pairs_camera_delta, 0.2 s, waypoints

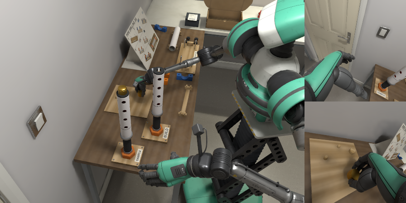R -69 -51 1495, -2 71 71, -58 -59 56, 28, tips 15 24 124, 21 67 126, 4 67 126, -12 61 122, -28 63 109. L 17 191 823, -34 5 94, 88 -33 33, 96, tips 15 12 123, 21 -106 124, 4 -106 125, -13 -107 122, -28 -104 102. Base. Camera 1114, 1 -71 -70

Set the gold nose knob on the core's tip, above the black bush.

R: position x=+1 y=-26 z=-25 rotation rx=-0.1 ry=+0.0 rz=-0.6 grip=-14 thumb thumb_x=+0 thumb_y=+17 thumb_z=-4 index index_x=-1 index_y=-12 index_z=-3 middle middle_x=+0 middle_y=-6 middle_z=-2 ring ring_x=+0 ring_y=+1 ring_z=+0 little little_x=+0 little_y=+0 little_z=+0 | L: position x=-1 y=-26 z=-26 rotation rx=-0.2 ry=-0.1 rz=+0.1 | base forward=+0 left=+0 turn_left=+0.0
